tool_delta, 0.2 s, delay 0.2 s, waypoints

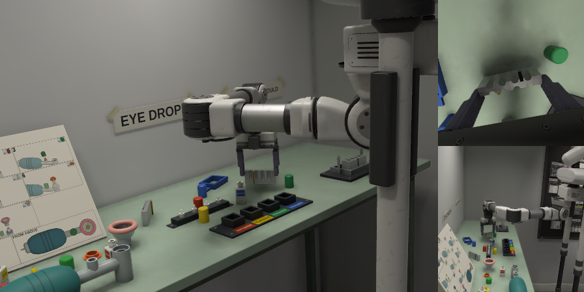R 84 428 1467, 1 100 0, 96 -1 -27, 89. Base. Camera 485, -2 23 97, 100 8 0

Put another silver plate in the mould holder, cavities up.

R503510458500500498489 B500500500
